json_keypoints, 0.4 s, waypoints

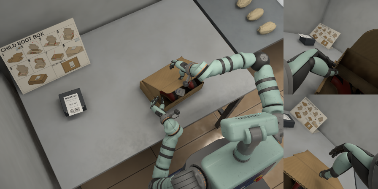R 544 -26 286, 11 12 -99, 99 9 13, 56, tips 12 5 105, 17 74 106, 4 74 105. L 515 78 143, 73 -61 -31, -64 -77 0, 7, tips 13 -25 106, 18 -45 106, 4 -44 105. Base. Camera -23 543 1696, 35 -23 -91, -49 -87 3
{"right": {"points": [530.2, -39.9, 404.2, 506.4, -28.9, 281.1, 581.6, -22.3, 290.6], "thumb": [12.4, 5.0, 104.6], "index": [17.4, 73.6, 105.7], "middle": [3.6, 73.7, 105.5]}, "left": {"points": [427.1, 150.2, 179.4, 506.7, 67.2, 142.6, 523.8, 87.9, 142.6], "thumb": [13.4, -25.0, 105.8], "index": [18.1, -44.6, 106.1], "middle": [3.6, -44.3, 105.3]}, "base": [0.0, 0.0, 0.000]}

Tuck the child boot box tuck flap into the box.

{"right": {"points": [504.3, -25.0, 381.3, 484.2, -13.6, 257.5, 559.1, -6.5, 269.5], "thumb": [12.4, 4.9, 104.5], "index": [17.4, 73.8, 105.7], "middle": [3.7, 73.9, 105.5]}, "left": {"points": [426.5, 150.7, 179.2, 506.0, 67.9, 142.0, 521.8, 86.7, 142.0], "thumb": [13.5, -24.3, 105.6], "index": [17.4, -45.2, 106.4], "middle": [3.6, -45.5, 105.0]}, "base": [-0.1, 0.0, 0.000]}
